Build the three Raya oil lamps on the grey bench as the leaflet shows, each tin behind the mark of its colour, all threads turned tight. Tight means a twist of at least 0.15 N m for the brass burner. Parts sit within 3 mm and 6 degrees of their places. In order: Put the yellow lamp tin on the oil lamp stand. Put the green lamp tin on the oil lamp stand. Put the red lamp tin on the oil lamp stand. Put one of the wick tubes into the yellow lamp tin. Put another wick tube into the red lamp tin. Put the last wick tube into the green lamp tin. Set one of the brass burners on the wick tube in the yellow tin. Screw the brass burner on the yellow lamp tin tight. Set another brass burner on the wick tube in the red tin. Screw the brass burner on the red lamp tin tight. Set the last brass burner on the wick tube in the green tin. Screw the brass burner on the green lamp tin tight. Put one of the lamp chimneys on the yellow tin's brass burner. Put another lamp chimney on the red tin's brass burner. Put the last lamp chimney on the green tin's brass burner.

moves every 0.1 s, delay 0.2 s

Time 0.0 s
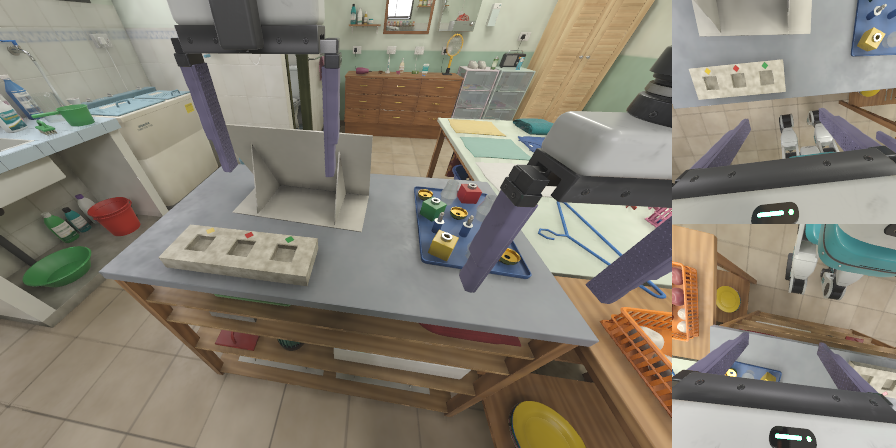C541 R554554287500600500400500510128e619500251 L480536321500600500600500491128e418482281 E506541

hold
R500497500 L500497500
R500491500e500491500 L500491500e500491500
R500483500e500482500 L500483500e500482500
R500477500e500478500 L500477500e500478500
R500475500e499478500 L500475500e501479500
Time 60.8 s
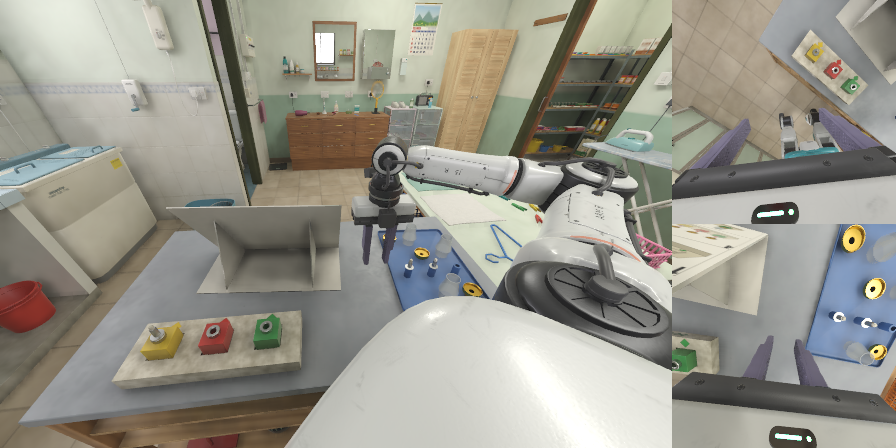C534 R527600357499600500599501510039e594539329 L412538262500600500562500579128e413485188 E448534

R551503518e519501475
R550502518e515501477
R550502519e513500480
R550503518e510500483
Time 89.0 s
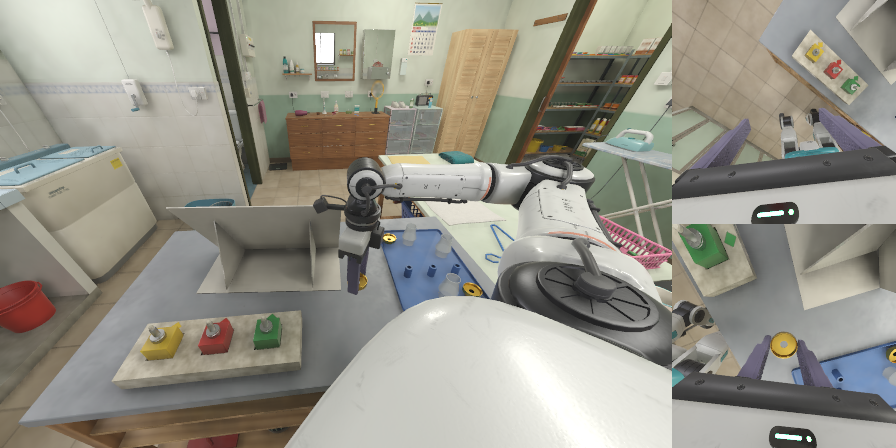C534 R509606342500600500538500592048e586540336 L412538262500600500562500579128e413485188 E448534

R451493478500493500500
R451492480500492501500
R450492481499492501500
R449492483500493501500
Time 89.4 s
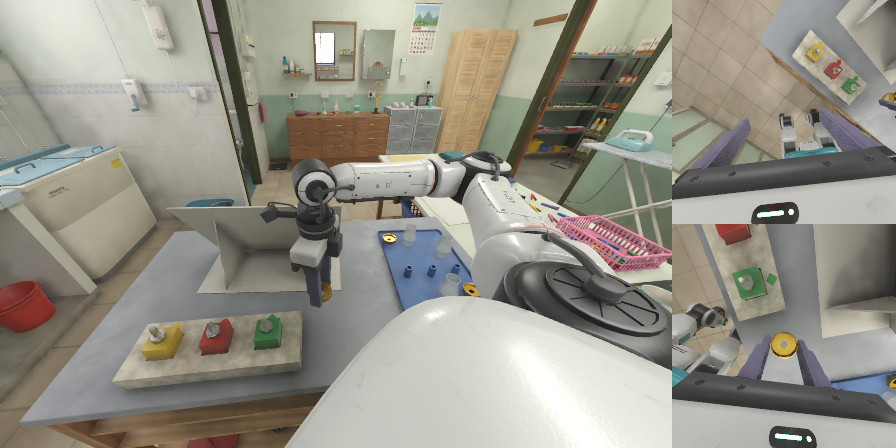C534 R488603331501600500528500596048e564541347 L412539262500600500562500579128e413485188 E448534

R448492485500493501500
R448492487500493501500
R448493489500493501500e447494494
R447493491500493501500e449492490 Le500498500
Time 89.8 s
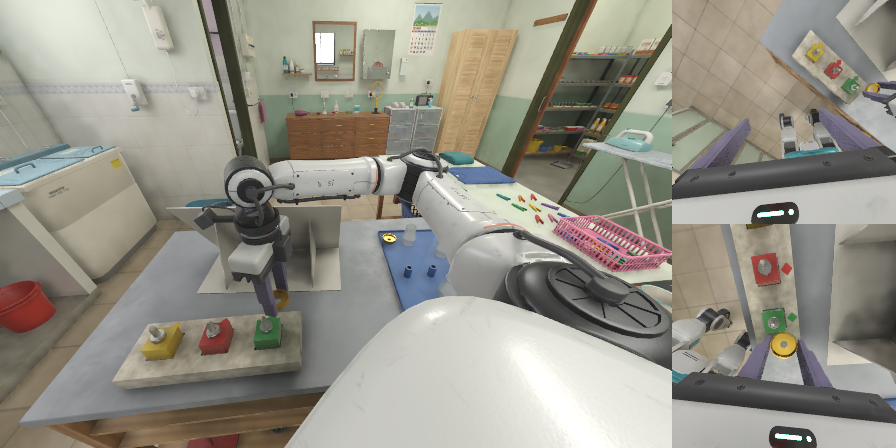C534 R466599324501600500517500599048e538541350 L412539262500600500562500579128e413485188 E448534

R447492492500493501500
R447492492501493501500
R447493492501493502500
R447493492500493502500
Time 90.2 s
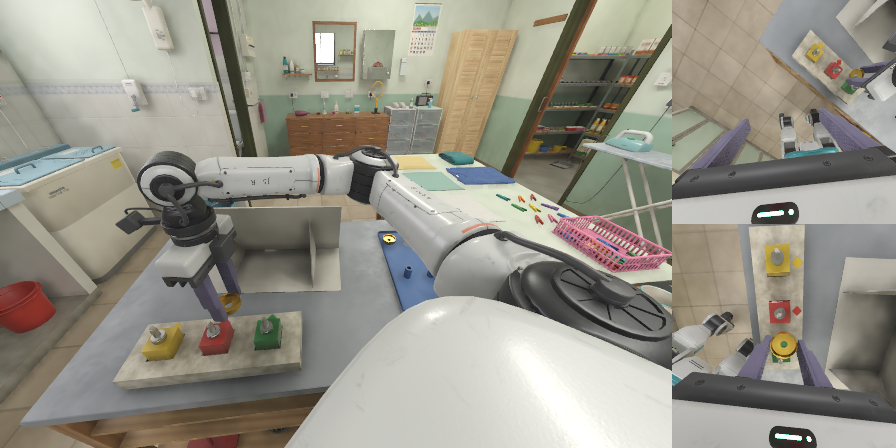C534 R443596320501600499506501600048e515539346 L412539262500600500562500579128e413485188 E448534

R446493493500493501500
R447495493501493501500
R455507494501494501500
R465519496501495502500
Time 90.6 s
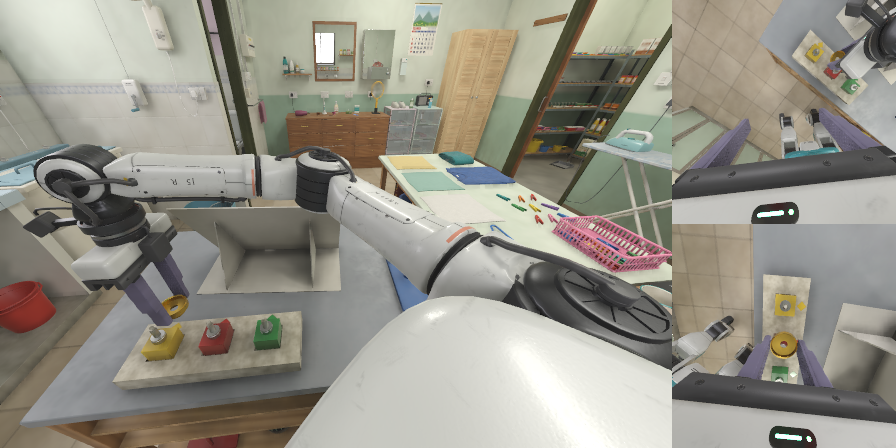C534 R419593316501600499496501600048e493536334 L412539262500600500562500579128e413485188 E448534

R480525499
R493524502
R499516502
hold
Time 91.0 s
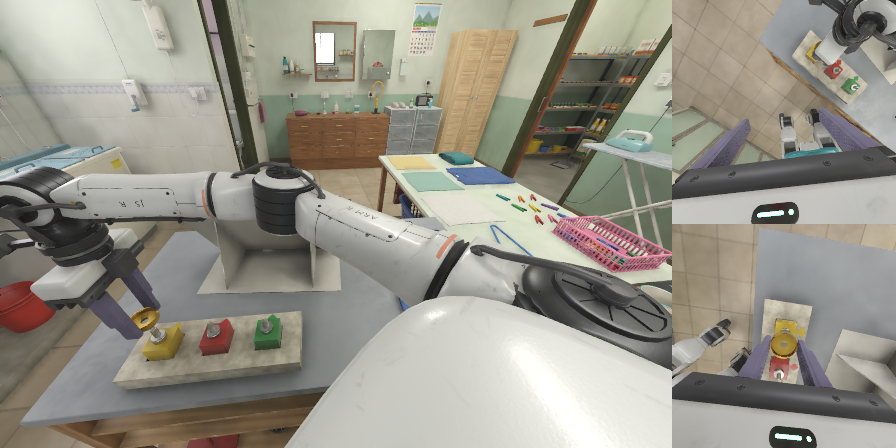C534 R407601313500600500490500599048e481538322 L412539262500600500562500579128e413485188 E448534

hold
R500500501
hold
hold
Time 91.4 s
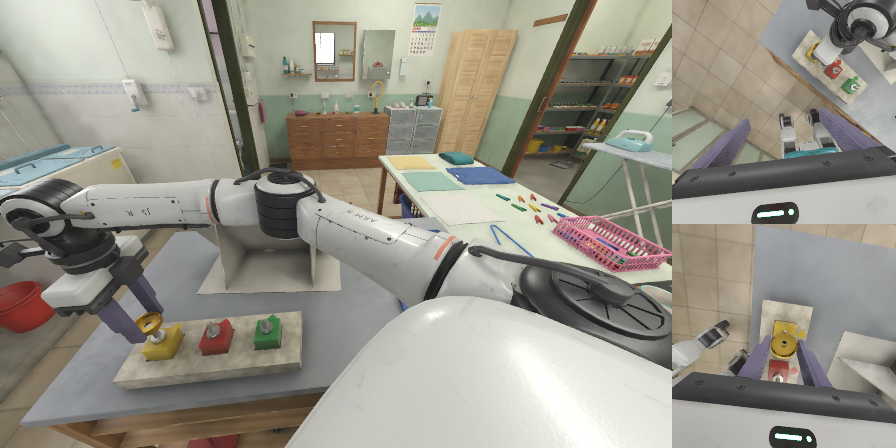C534 R407604314500600500490500599048e481540323 L412539262500600500562500579128e413485188 E448534

hold
R501501500
R500503500
R500505500
R500506500
R500505500
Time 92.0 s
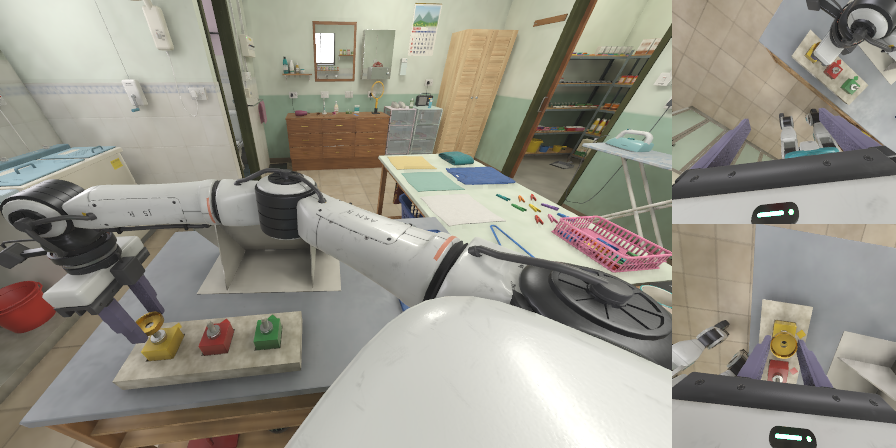C534 R407604314500600500490500599048e481541323 L412539262500600500562500579128e413485188 E448534

R500505500
R500505500
R500506500
R500505500
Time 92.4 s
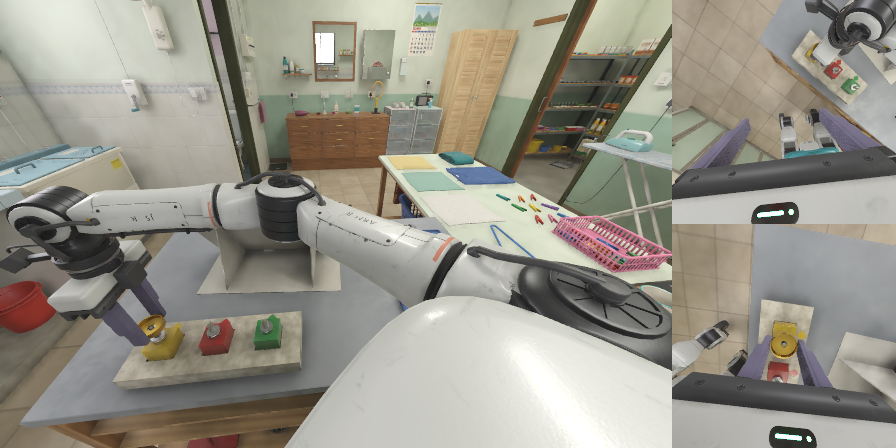C534 R407607314500600500490500599048e481542323 L412539262500600500562500579128e413485188 E448534

R500505500
R500505500
R500505500
R500505500
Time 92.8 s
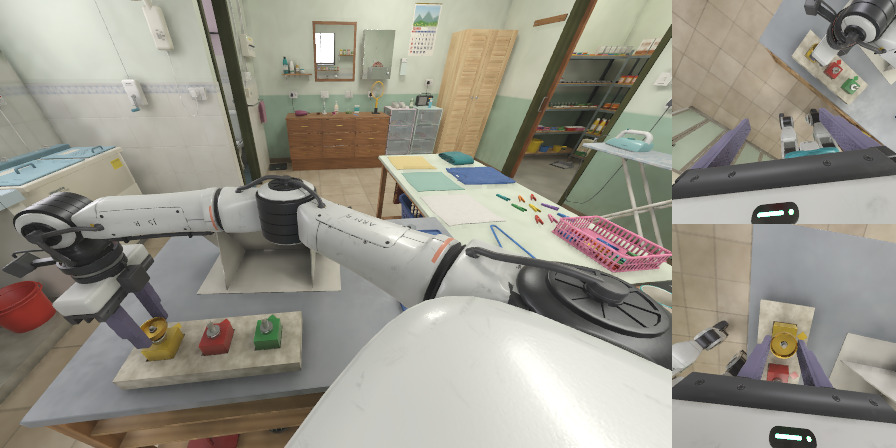C534 R407609314500600500490500600048e481543323 L412539262500600500562500579128e413485188 E448534

R500505500
R500504500
hold
R500502500
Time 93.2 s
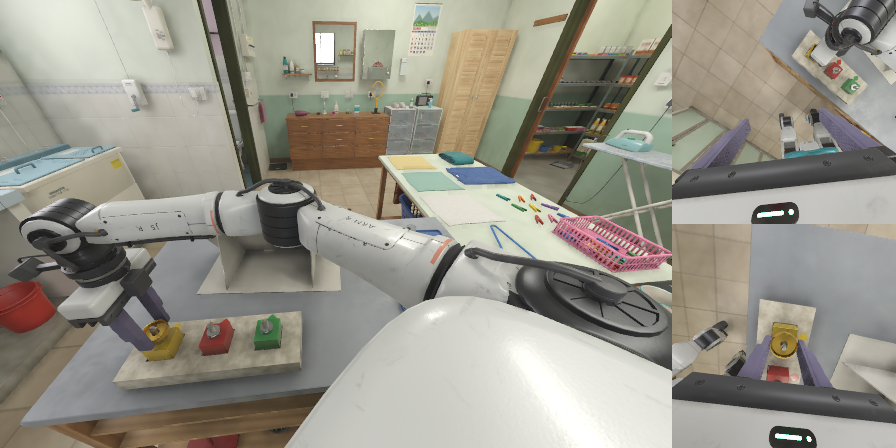C534 R407611314500600500490500599048e481544323 L412539262500600500562500579128e413485188 E448534

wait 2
R500502500500522500500
R500502500500545500500
R500502500500553500500
R500502500499553500500
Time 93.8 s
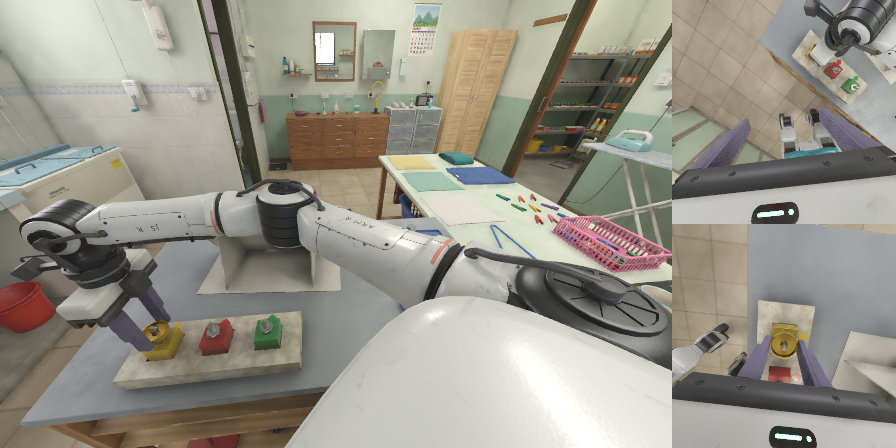C534 R407611314500600500503500600048e481544323 L412539262500600500562500579128e413485188 E448534

R500502500499553500500
R500502500500554500500
R500502499500554500500
R500502500499554500500
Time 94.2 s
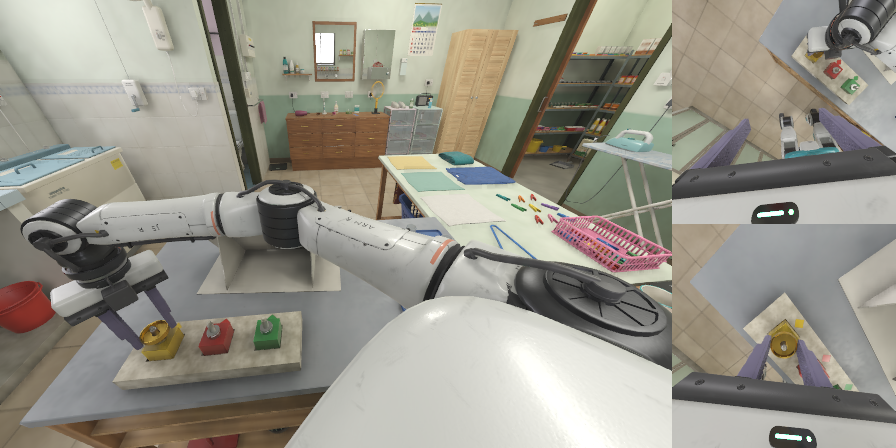C534 R407611314500600500573500568048e481545323 L412539262500600500562500579128e413485188 E448534

R500502500499553500500
R500502499500553500500
R500502499500554500500
R500502500500554500500
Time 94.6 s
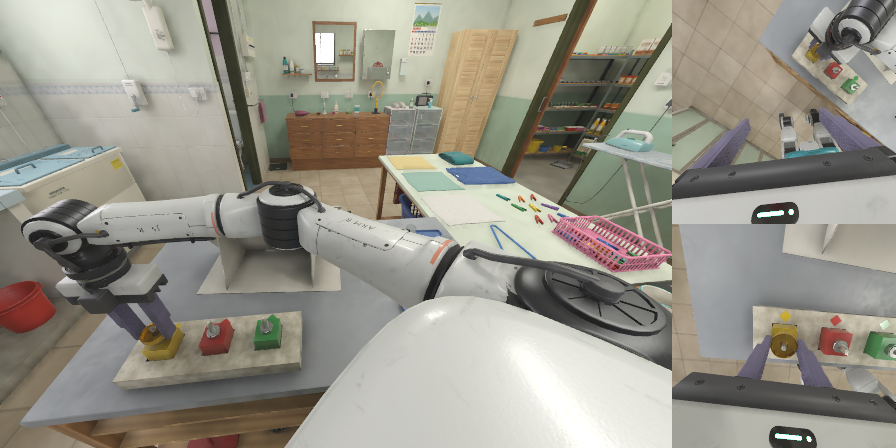C534 R407612314500600500600500494048e481545323 L412539262500600500562500579128e413485188 E448534

R499502500500554500500
R499502500500550500500
R499502500500531500500
R500502500500511500500
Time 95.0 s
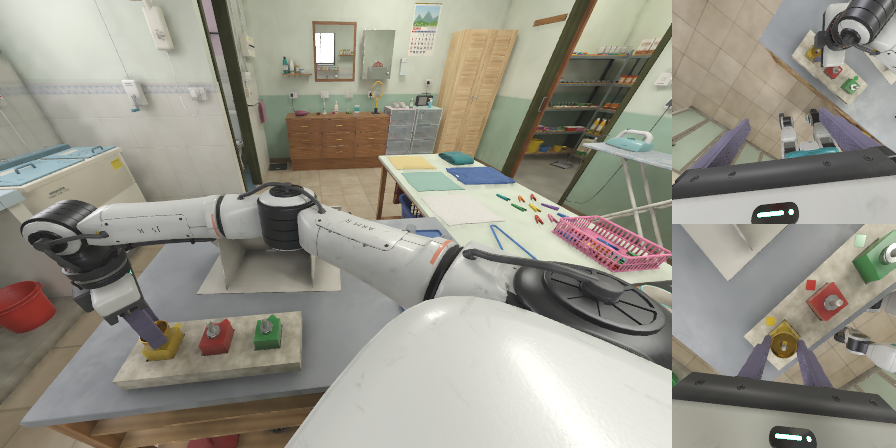C534 R407612314500600500565500424048e481546323 L412539262500600500562500579128e413485188 E448534

hold
hold
R500500500
hold
